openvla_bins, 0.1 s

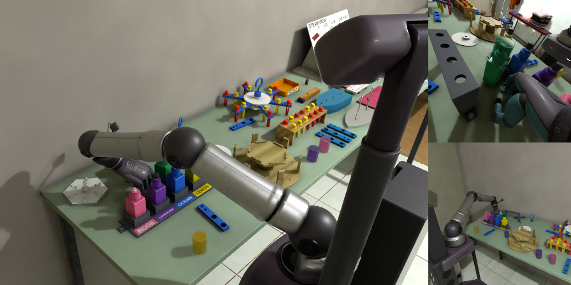R -233 132 1320, -1 61 79, 99 12 -8, 14, tips 17 26 106, 17 68 108, 6 43 74, -10 40 66, -21 39 59. Base. Camera 880, 5 -83 -56

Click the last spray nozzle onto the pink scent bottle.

128 131 131 128 128 128 37 128 128 128 128 128 128 128 128 128 128 128 128 128 128 128 128 128 128
